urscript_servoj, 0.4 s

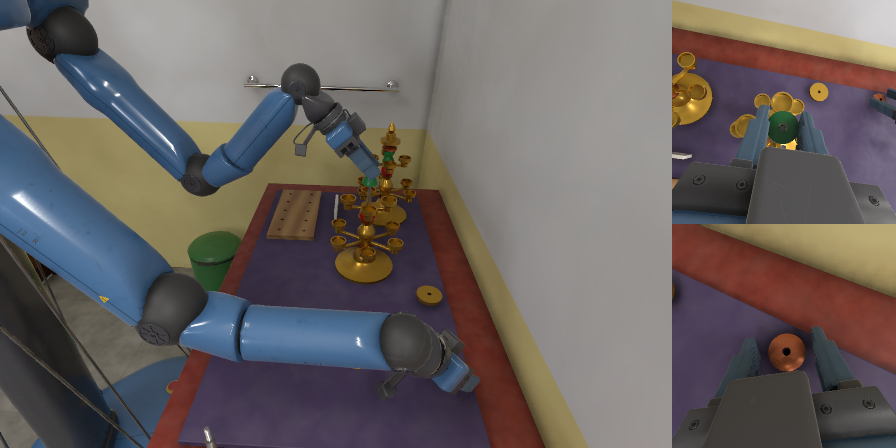R joints 19 32 61 29 -61 -46, 737 -337 37, 63 24 -74, 36 -93 0, 58. L joints -21 35 103 -4 -96 4, 668 2 277, 64 -17 -75, -26 -97 0, 33. Torso joints 645. Base. Camera 430 -691 596, 19 82 -54, 98 -21 2
servoj([0.3261, 0.5661, 1.0563, 0.5111, -1.0707, -0.8093]) # right
rq_move(97) # right
servoj([-0.3751, 0.6076, 1.8014, -0.0763, -1.6839, 0.0712]) # left
rq_move(167) # left
set_torso([0.645])
set_base([0.000, 0.000, 0.0000])

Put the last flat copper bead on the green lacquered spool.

servoj([0.3224, 0.5689, 1.0387, 0.5053, -1.0567, -0.8184]) # right
rq_move(198) # right
servoj([-0.3765, 0.5252, 1.7678, -0.0768, -1.5670, 0.0808]) # left
rq_move(255) # left
set_base([0.000, 0.000, -0.0002])
